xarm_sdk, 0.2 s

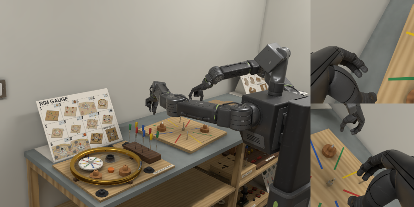R 549 -30 208, -1 1 -100, 95 33 0, 37, tips 13 15 104, 20 64 105, 5 64 105, -8 34 55, -18 32 50. L 727 136 119, 2 2 -100, -93 37 -1, 37, tips 13 -15 104, 20 -64 105, 5 -64 105, -8 -34 56, -18 -33 49. Base. Camera -728 1339 787, 73 -61 -31, -62 -78 7
right.set_servo_cartesian([548.6, -29.5, 208.2, -179.9, -0.9, 109.1])
right.set_gripper_position(388)
right.move_thumb(12.6, 14.8, 104.3)
right.move_index(20.2, 64.0, 105.4)
right.move_middle(5.4, 64.3, 105.3)
right.move_ring(-8.5, 33.9, 55.2)
right.move_little(-18.2, 32.4, 50.0)
left.set_servo_cartesian([727.0, 135.9, 119.2, -179.5, 1.6, -111.5])
left.set_gripper_position(386)
left.move_thumb(12.8, -14.8, 104.2)
left.move_index(20.4, -64.0, 105.2)
left.move_middle(5.3, -64.0, 105.4)
left.move_ring(-8.5, -33.9, 55.6)
left.move_little(-18.4, -33.5, 49.4)
base.move(0.0, 0.0, 0.0)

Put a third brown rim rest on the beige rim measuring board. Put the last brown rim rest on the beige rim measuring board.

right.set_servo_cartesian([548.7, -26.3, 208.2, -179.8, -0.7, 109.1])
right.set_gripper_position(389)
right.move_thumb(12.2, 14.9, 104.3)
right.move_middle(5.0, 64.0, 105.2)
right.move_ring(-8.6, 33.9, 55.2)
right.move_little(-17.8, 32.5, 49.4)
left.set_servo_cartesian([727.3, 138.9, 118.7, -179.4, 1.3, -111.5])
left.set_gripper_position(384)
left.move_thumb(12.9, -14.6, 104.2)
left.move_index(20.4, -64.3, 105.2)
left.move_middle(5.3, -63.7, 105.3)
left.move_ring(-8.5, -33.9, 55.7)
left.move_little(-18.2, -33.5, 49.2)
base.move(-1.8, 20.5, 3.5)
